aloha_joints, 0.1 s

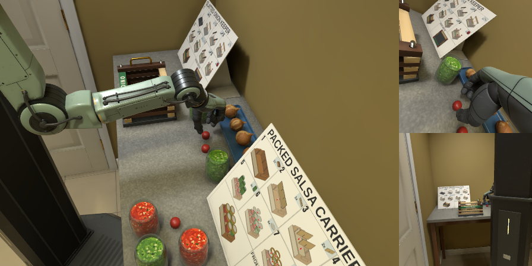R joints -40 4 94 21 -67 -36, 407 387 61, 0 0 -100, 29 96 0, 39, tips 19 27 148, 31 85 150, 8 85 150, -13 48 80. Torso joints 828. Base. Camera 674 -303 711, -28 68 -68, 91 40 2
[-0.704, 0.069, 1.644, 0.363, -1.178, -0.623, 0.34, 0.019, 0.027, 0.148, 0.031, 0.085, 0.150, 0.008, 0.085, 0.150, -0.013, 0.048, 0.080, 0.828, 0.000, 0.000, 0.000]

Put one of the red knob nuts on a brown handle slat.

[-0.703, 0.069, 1.621, 0.365, -1.155, -0.633, 0.34, 0.019, 0.027, 0.148, 0.031, 0.085, 0.150, 0.008, 0.085, 0.149, -0.013, 0.048, 0.080, 0.828, 0.000, 0.000, 0.000]
